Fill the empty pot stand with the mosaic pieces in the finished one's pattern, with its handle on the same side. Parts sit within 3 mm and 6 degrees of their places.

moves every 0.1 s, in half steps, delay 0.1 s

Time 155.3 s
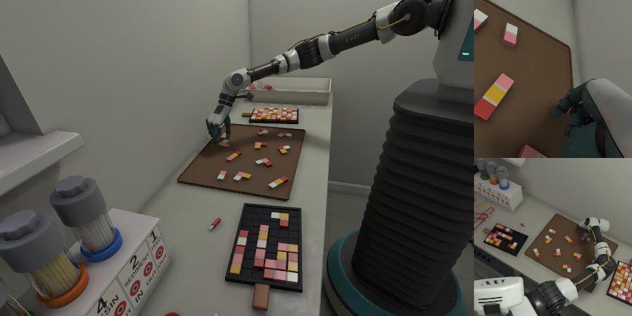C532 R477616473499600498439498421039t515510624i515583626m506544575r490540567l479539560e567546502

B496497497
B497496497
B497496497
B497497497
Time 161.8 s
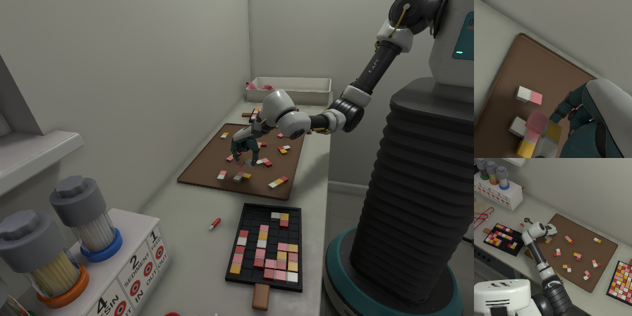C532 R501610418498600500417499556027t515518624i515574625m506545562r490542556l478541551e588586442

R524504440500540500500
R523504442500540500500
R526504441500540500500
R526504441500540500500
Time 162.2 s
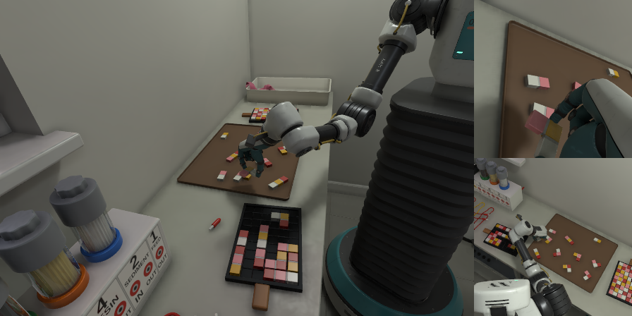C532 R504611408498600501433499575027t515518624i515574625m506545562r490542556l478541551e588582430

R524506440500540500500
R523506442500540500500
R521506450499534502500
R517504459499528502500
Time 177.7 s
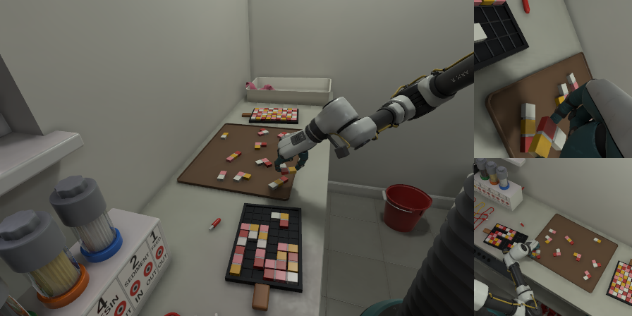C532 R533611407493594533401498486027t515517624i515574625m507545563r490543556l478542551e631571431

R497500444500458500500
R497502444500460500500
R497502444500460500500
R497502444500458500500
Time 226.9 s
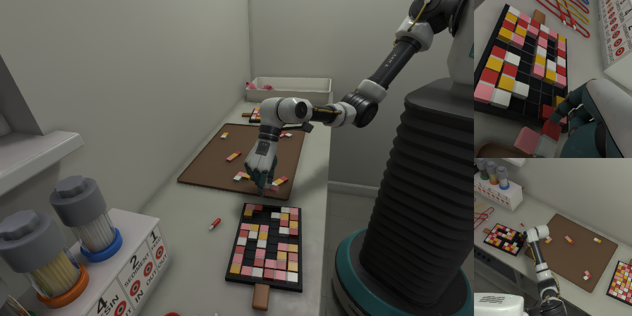C532 R514615390501600498455498411027t515518624i515574625m506545562r490543556l478541551e594580444

R499502445500470500500
R499500459498478500500
R501500474500484502500
R502498486
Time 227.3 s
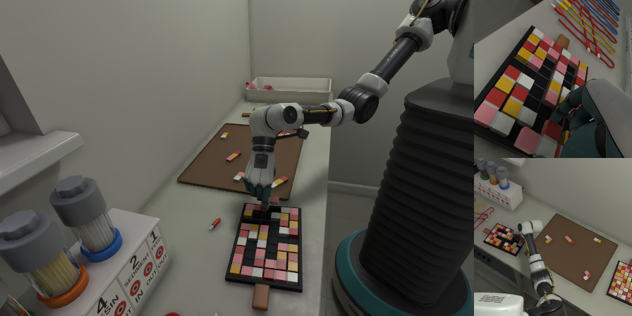C532 R513617378502600498476499403027t515518624i515574625m506545562r490543556l478541551e588572434

hold
hold
hold
hold
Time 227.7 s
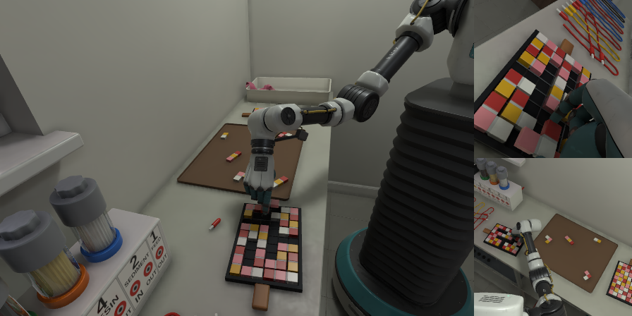C532 R513617377501600498480498402027t515518624i515574625m506545562r490543556l478541551e588570432

R505502497
R507506493500500498500
R507512495
R505512497
R504512501
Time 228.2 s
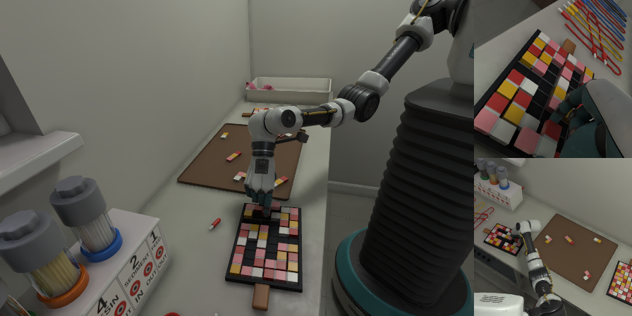C532 R514619376502600498480499402027t515518624i515574625m506545562r490543556l478541551e588570432

R502510500t501509499i501492499
R502504500t500503500i500497500
Rt500499500i500501500
Rt500497500i500503500
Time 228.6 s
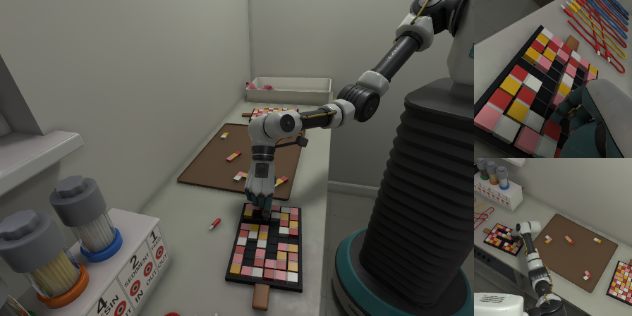C532 R514622376502600498480499402028t515517624i515575625m506545562r490543556l478541551e588570432

Rt500496500i500504500
hold
Ri500502500m500499504r500499502l500499501
Ri500502500m500499506r500498506l501498505
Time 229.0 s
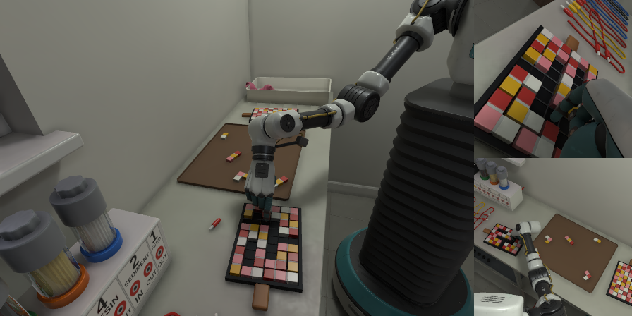C532 R514622376502600498480499402033t514514624i515579625m506545562r490543556l478541551e588570432

Rr500499504l500499504
R502486500m500500506r500497504l501499503
R504476501m500500506r500498504l500500502
R503470505
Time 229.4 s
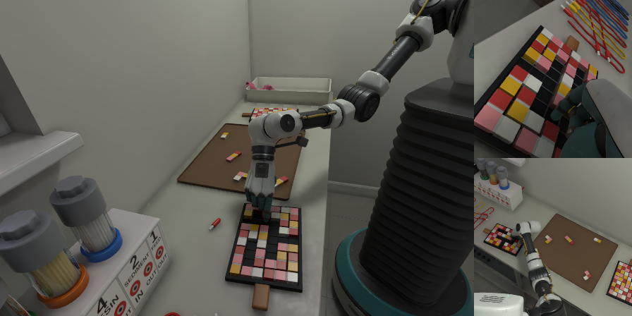C532 R514621376502600498480499402035t514513624i515580625m506544569r490541561l478540555e588570432

R506472513500498500500t500497500i500503500m500500503l500500502
R511476532500492500500r500500502
R517482552500486500500l501500502
R525484579500480500500t501499500i500501500r500501501
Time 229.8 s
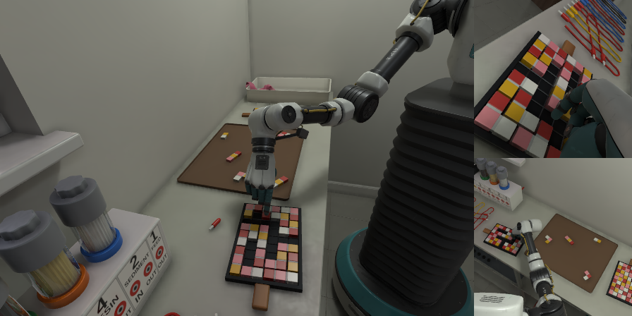C532 R514616379502600498482499402037t514511624i515583625m506544574r490539564l478539557e588571434

R529482599500476502500r500501501l500500502
R532482609500474500500
R534482609500474500500
R532482609500472500500l501500500
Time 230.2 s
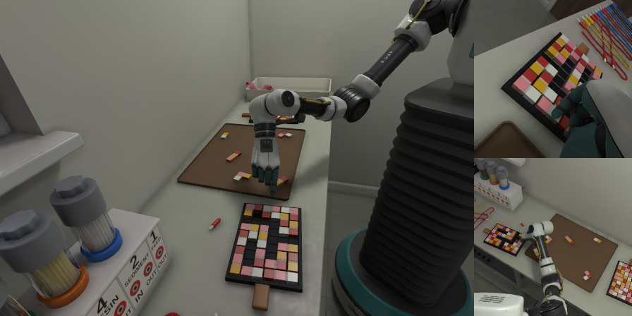C532 R519614397501600498497498400039t515510624i515583625m506544574r490540566l478539559e589577451

R531486611500472500500
R533488613500472498500
R533490613500472498500
R533492611500474500500
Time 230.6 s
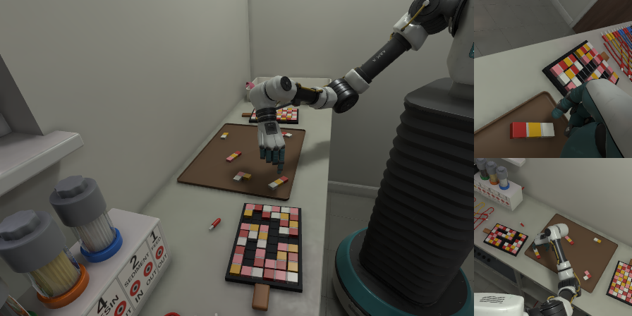C532 R525611419501600499516499401039t515510624i515583625m506544574r490540566l479539559e590577473

R531496611500474500500
R531498611500474500500
R531500611500472498500
R532502609500472498500
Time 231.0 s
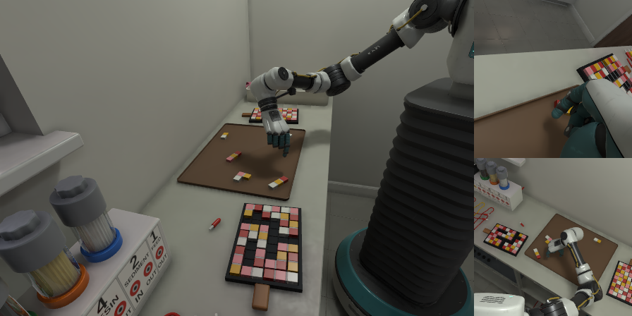C532 R532611444501600499536499407039t515510624i515583625m506544574r490540566l479539559e592565502

R531506611500472500500
R531508611500474500500
R532510609500474500500
R531512611500474500500
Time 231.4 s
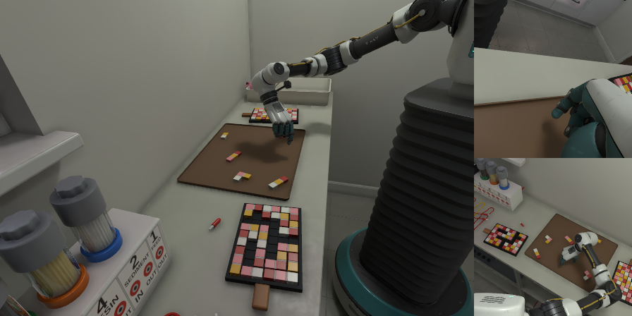C532 R537612464501600499551499414039t515510624i515583625m506544574r490540566l479539559e594554514

R532512607500474500500
R527510592500478500500
R524508573500482500500
R516506549500486500500
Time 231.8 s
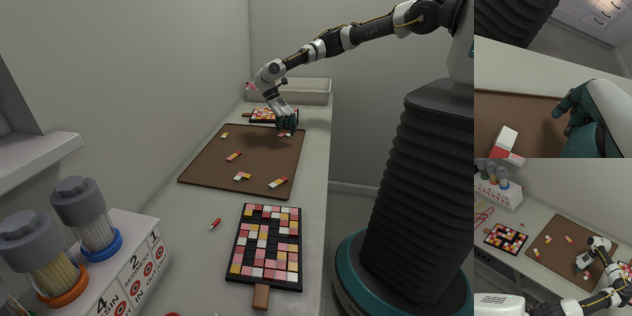C532 R543615485501600499565499424039t515510624i515583625m506544574r490540566l479539559e595539523

R511502530
R506498513500496498500
hold
hold
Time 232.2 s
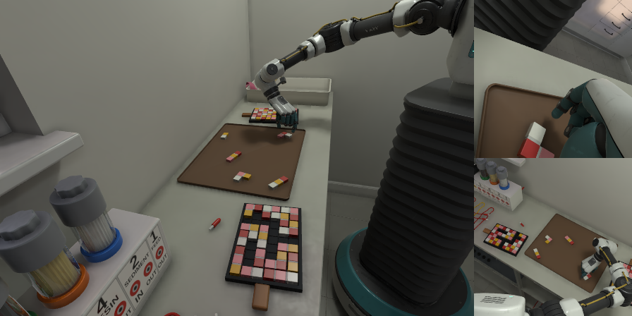C532 R545617492501600498570498428039t515510624i515583625m506544574r490540566l479539559e595536524

hold
R505508497502500502500
R507520497
R507524497502502500500
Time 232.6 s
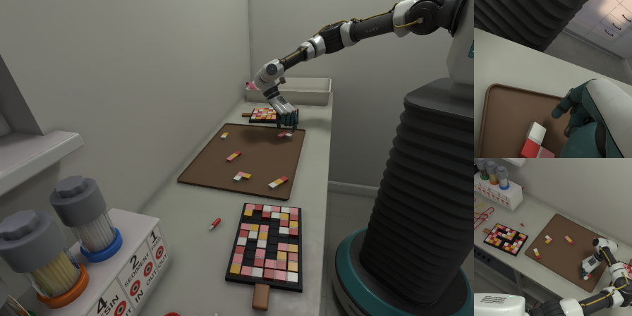C532 R545617492501600499570498429039t515510624i515583625m506544574r490540566l479539559e595537524

R502520498
R502516498502500500500
R503512496
R502506498
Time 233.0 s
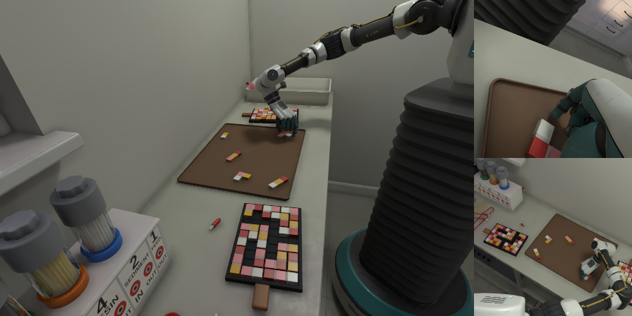C532 R545622492501600500570499428039t515510624i515583625m506544574r490540566l479539559e596543523

R502504498
hold
hold
hold
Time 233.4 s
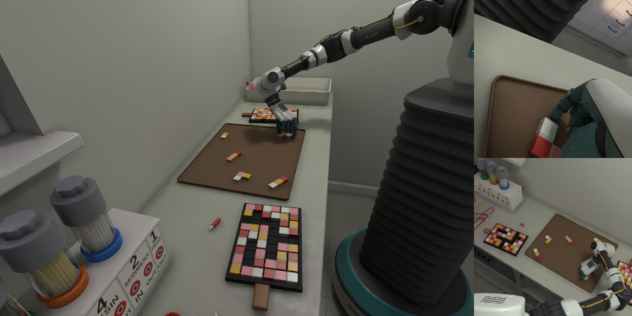C532 R545624492501600500570499428039t515510624i515583625m506544574r490540566l479539559e597545522

Rt500505500i500495500
hold
Rt500505500i500495500
Rt500504500i500495500
Ri500495500
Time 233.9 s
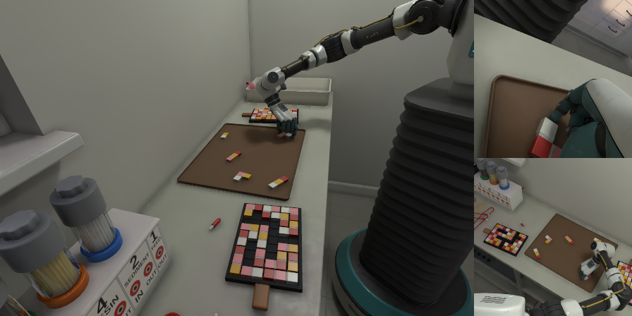C532 R545624492501600500570499428032t515514624i515579625m506544574r490540566l479539559e597545522

Rt500503500i500495500
Rt499500500i500499500
Rt500505500i501496500m500500499r500500499
Rt500509499i501492499m500500497r500500497l500500497
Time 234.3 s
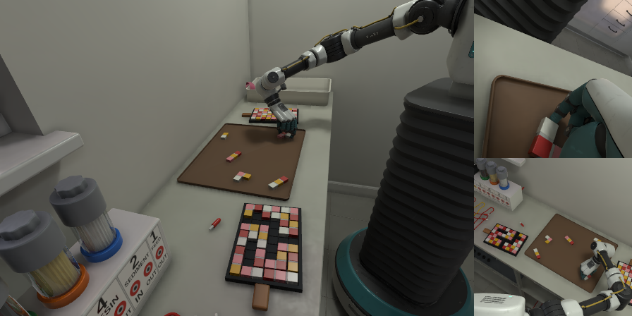C532 R545624492501600500570499428029t515516624i515575625m506544574r490540566l479539559e597545522

Rt501512498i501489498
R502490498m500500497r500500497
R502480498t501512498i501487498m500500497r500500497l501500498
R501470496m500500497r500500497l501501498
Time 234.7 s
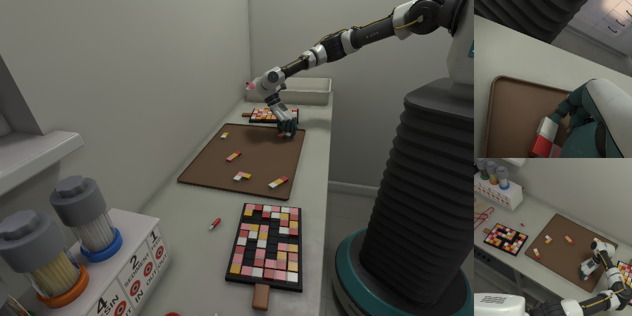C532 R545623492501600500570499428027t515517624i515574625m507544571r490540563l479540556e597545522

R499464492500502500500m500500497r500500497l501501498
R491462480500504500500m500500497r500500497l500500498
R482468462500508500500
R470472440500516500500m500500497r500501497l500500498
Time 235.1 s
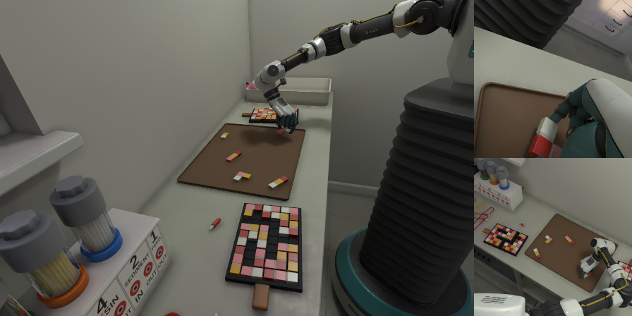C532 R544617490501600500569499427027t515517624i515574626m507544567r490540559l479540554e595539524

R461474420500526500500
R455476409500534502500
R455478411500540502500m500501498r499501499l500501499
R459482420498540502500
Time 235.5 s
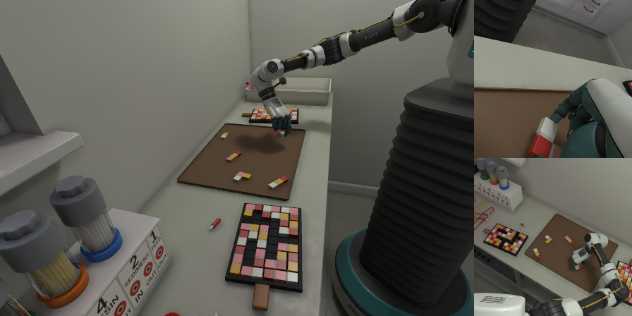C532 R536613474501600500554500416027t515517624i515574626m507544564r491541557l479540552e593548518

R464484429498540502500
R469488434500540502500r500502499l500501499
R470488440500542500500
R473490445500542500500
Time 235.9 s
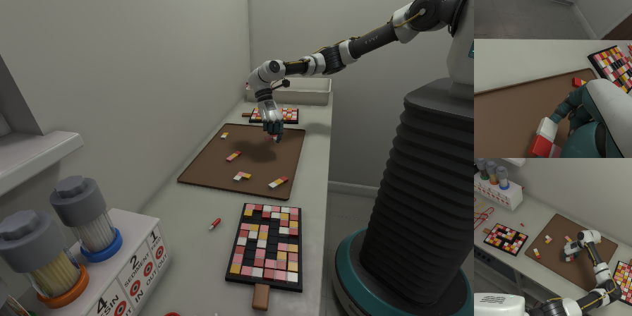C532 R528610460500600499528499404027t515517624i515574626m507545563r490543556l478542551e592555512

R473492447500542502500
R476494449500540502500
R478496451500540502500
R478496453500540502500
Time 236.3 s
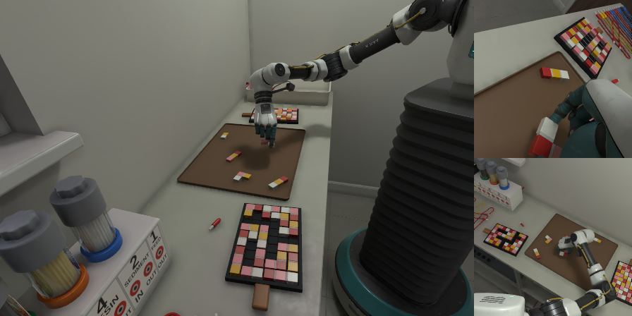C532 R523610450500600499500499400027t515517624i515574626m507545563r490543556l478542551e592560507

R477496455500540502500
R481496458500540500500
R481498458500540500500
R483498460500542502500
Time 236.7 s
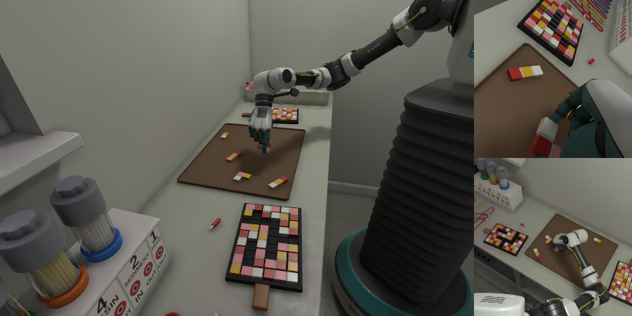C532 R518610441500600499472499404027t515517624i515574626m507545563r490543556l478542551e593567501

R483498460502542502500
R482498462502540502500
R482500462500540500500
R484500465500540500500
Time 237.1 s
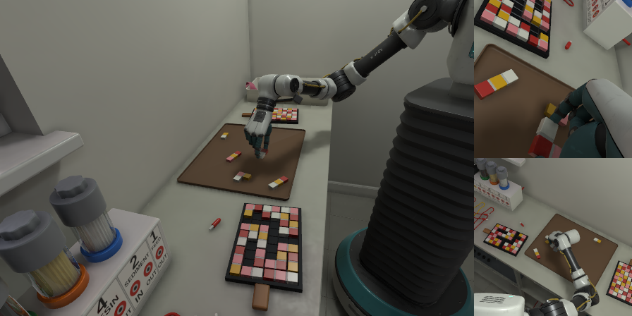C532 R513610433499600500444499417027t515517624i515574626m507545563r490543556l478542551e596577489

R484500465500540500500
R485500467502540502500
R485502467502540502500
R485502467502540502500
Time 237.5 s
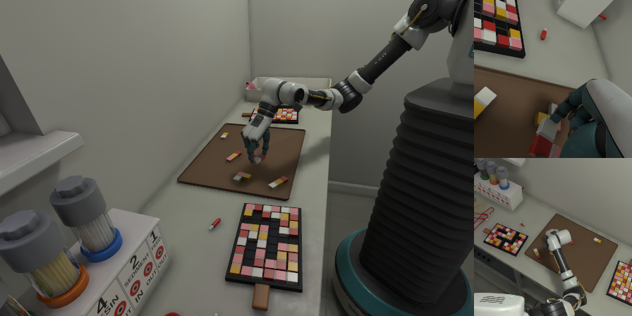C532 R510611427499600500425499434027t515517624i515574626m507545563r490543556l478542551e597582479

R485500467500540500500
R485500469500540500500
R487500471502540500500
R487502469502540500500
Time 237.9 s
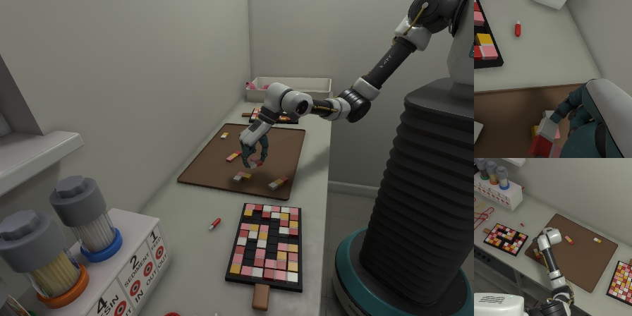C532 R507612420500600500410500457027t515517624i515574626m507545563r490543556l478542551e599585464

R487500469502540502500
R489502472502540502500
R489500472502542502500
R487500471500542500500
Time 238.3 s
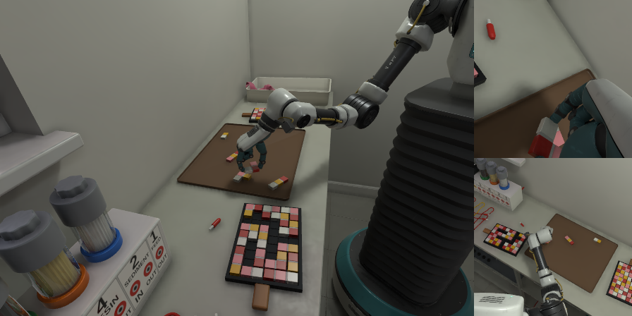C532 R504613415499600501401500484027t515517624i515574626m507545563r490543556l478542551e599585451

R487500471500540500500
R488502474500540500500
R490502474502540500500
R490500476502536500500
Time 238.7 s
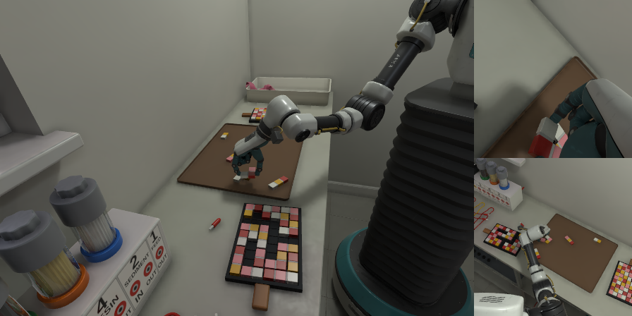C532 R501614409500600501401500513027t515517624i515574626m507545563r490543556l478542551e598581439

R492498478502530502500
R494498487500522502500
R499498492500514500500
R501498496500508500500
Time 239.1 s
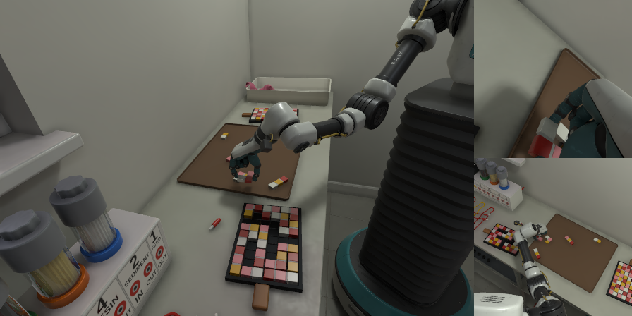C532 R499615406500600501405499531027t515517624i515574626m507545563r490543556l478542551e595576431

hold
hold
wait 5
B502502505
R504494501 B507507519
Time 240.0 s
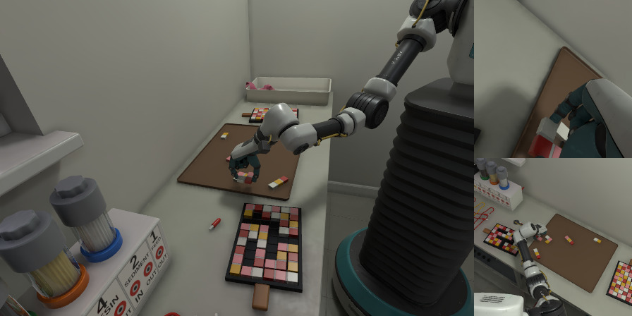C532 R499615405500600501406499533027t515517624i515574626m507545563r490543556l478542551e595575430

B513513536
B516516545
B516515543
R501498498 B511511530
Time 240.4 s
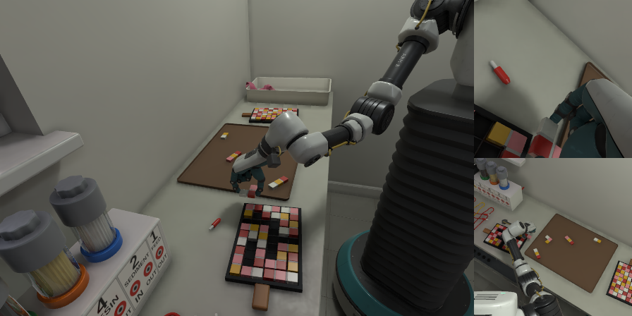C532 R501614383500600501403499524027t515517624i515574626m507545563r490543556l478542551e594576416

hold
hold
hold
hold
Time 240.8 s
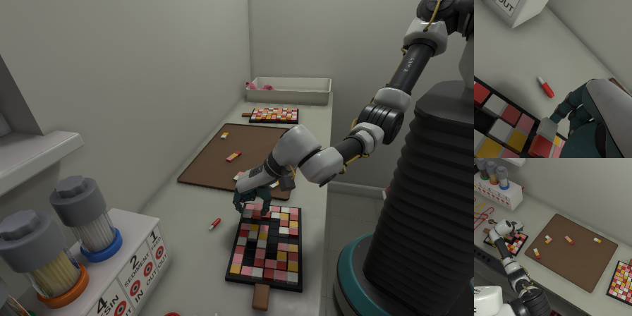C532 R503614369500600502402499519027t515517624i515574626m507545563r490543556l478542551e594576409

hold
hold
hold
hold
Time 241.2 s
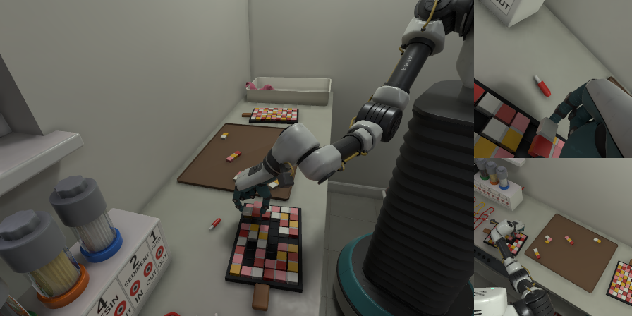C532 R502615370500600501402499519027t515517624i515574626m507545563r490543556l478542551e594575408

hold
hold
hold
R500506500
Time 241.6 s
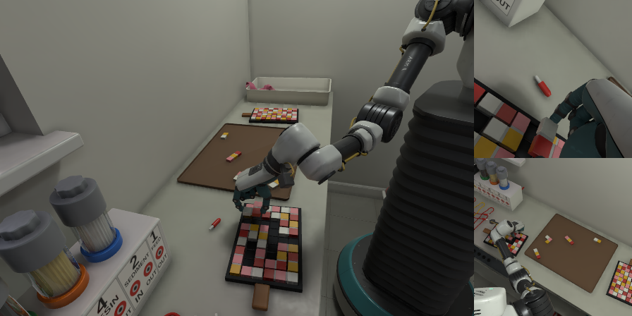C532 R502615370500600501402499519027t515517624i515574626m507545563r490543556l478542551e594576408

R497514501501502503500
R499512502
hold
hold
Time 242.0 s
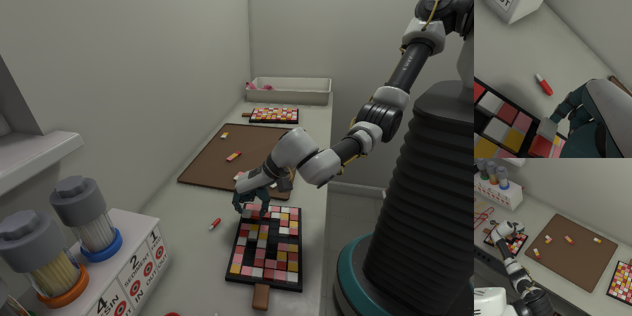C532 R502617370499600502402499520027t515517624i515574626m507545563r490543556l478542551e594576408

R504502499500498500500
R503508497
R503512497502498501500
R503512499
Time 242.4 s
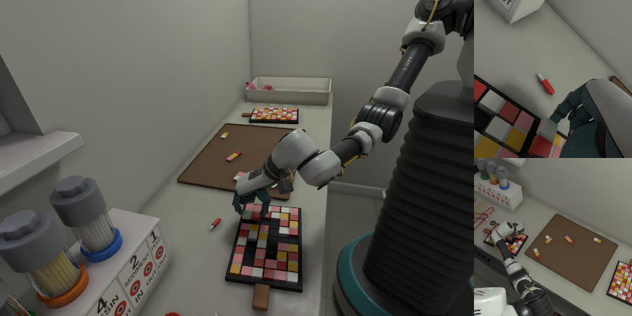C532 R502618370499600502402499519027t515517624i515574626m507545563r490543556l478542551e594576409

R503512499
R504510499
R503506499
R502502501t501509499i501491498
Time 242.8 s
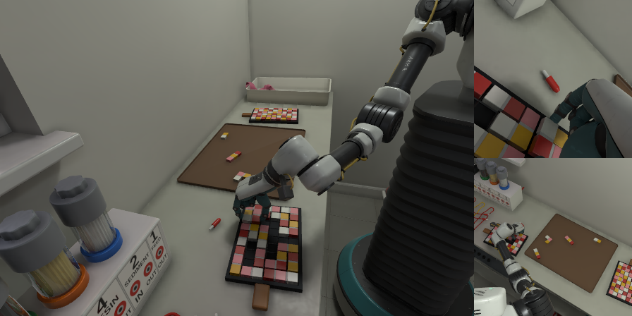C532 R502621369499600503402498519027t515517624i515574626m507545563r490543556l478542551e594576408

Rt500503500i500497500
Rt500499500i500501500
Rt500497500i500503500
Rt500495500i500505500
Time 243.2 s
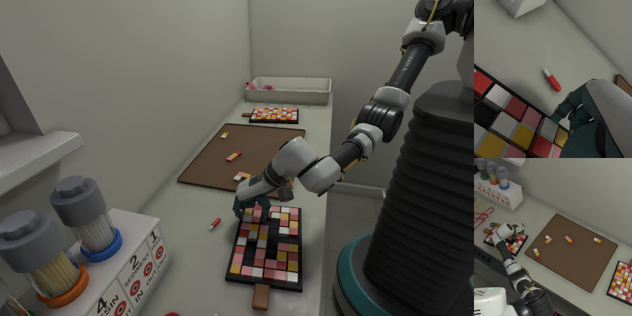C532 R502622369499600503402498519029t515516624i515575626m507545563r490543556l478542551e594576408

Rt500495500i500507500m500499505r500498504l500498504
Rt500498500i500504500m500499506l500499503
Rm500500506r500498507l501498506
Rt500501500m500500506r500500504l500500503
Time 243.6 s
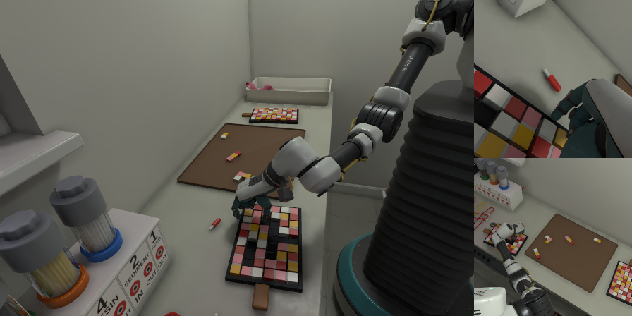C532 R502622370499600503402498519036t515511624i515581626m507544567r490542559l478541553e594576408

R504486499t500501500m500500505r500500504l500500503
R504476501m500499504r500500502l500500502
R503468505r500500502
R500468513500502500500t500505500i501495500r500499502l501499502
